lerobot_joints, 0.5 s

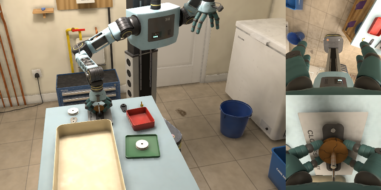R joints -38 57 38 106 65 -93 -74, 309 -533 22, 0 0 -100, 37 93 0, 36, tips 19 -26 112, 19 26 112, -19 25 112, -19 -25 111. L joints 142 -3 -125 52 -29 100 -47, 475 2 421, 0 0 -100, 0 -100 0, 112, tips 19 66 131, 19 -66 131, -19 -66 131, -19 66 131. Torso joints 670. Base. Camera 1460 -1008 859, -72 47 -52, 54 84 0
{"right_j1.pos": -37.7, "right_j2.pos": 57.5, "right_j3.pos": 38.5, "right_j4.pos": 105.6, "right_j5.pos": 64.7, "right_j6.pos": -92.9, "right_j7.pos": -73.9, "right_grip.pos": 32, "right_thumb_x.pos": 18.6, "right_thumb_y.pos": -26.3, "right_thumb_z.pos": 111.7, "right_index_x.pos": 18.6, "right_index_y.pos": 25.5, "right_index_z.pos": 111.8, "right_middle_x.pos": -18.6, "right_middle_y.pos": 25.3, "right_middle_z.pos": 111.6, "right_ring_x.pos": -18.6, "right_ring_y.pos": -24.9, "right_ring_z.pos": 111.4, "left_j1.pos": 142.2, "left_j2.pos": -3.4, "left_j3.pos": -125.3, "left_j4.pos": 51.8, "left_j5.pos": -28.7, "left_j6.pos": 100.4, "left_j7.pos": -46.5, "left_grip.pos": 100, "left_thumb_x.pos": 18.5, "left_thumb_y.pos": 66.1, "left_thumb_z.pos": 131.0, "left_index_x.pos": 18.6, "left_index_y.pos": -66.1, "left_index_z.pos": 131.0, "left_middle_x.pos": -18.6, "left_middle_y.pos": -66.1, "left_middle_z.pos": 131.0, "left_ring_x.pos": -18.6, "left_ring_y.pos": 66.1, "left_ring_z.pos": 131.0, "t1.pos": 669.9, "forward.pos": 0.0, "left.pos": 0.0, "turn_left.pos": 0.0}

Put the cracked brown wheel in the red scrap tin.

{"right_j1.pos": -37.8, "right_j2.pos": 57.8, "right_j3.pos": 41.7, "right_j4.pos": 107.1, "right_j5.pos": 65.9, "right_j6.pos": -96.3, "right_j7.pos": -73.6, "right_grip.pos": 18, "right_thumb_x.pos": 18.6, "right_thumb_y.pos": -17.3, "right_thumb_z.pos": 108.0, "right_index_x.pos": 18.6, "right_index_y.pos": 12.8, "right_index_z.pos": 106.0, "right_middle_x.pos": -18.6, "right_middle_y.pos": 12.5, "right_middle_z.pos": 105.7, "right_ring_x.pos": -18.6, "right_ring_y.pos": -12.6, "right_ring_z.pos": 105.2, "left_j1.pos": 142.3, "left_j2.pos": -3.4, "left_j3.pos": -125.3, "left_j4.pos": 51.8, "left_j5.pos": -28.7, "left_j6.pos": 100.4, "left_j7.pos": -46.5, "left_grip.pos": 100, "left_thumb_x.pos": 18.6, "left_thumb_y.pos": 66.1, "left_thumb_z.pos": 131.0, "left_index_x.pos": 18.6, "left_index_y.pos": -66.1, "left_index_z.pos": 131.0, "left_middle_x.pos": -18.6, "left_middle_y.pos": -66.1, "left_middle_z.pos": 131.0, "left_ring_x.pos": -18.6, "left_ring_y.pos": 66.1, "left_ring_z.pos": 131.0, "t1.pos": 669.9, "forward.pos": 0.0, "left.pos": 0.0, "turn_left.pos": 0.0}
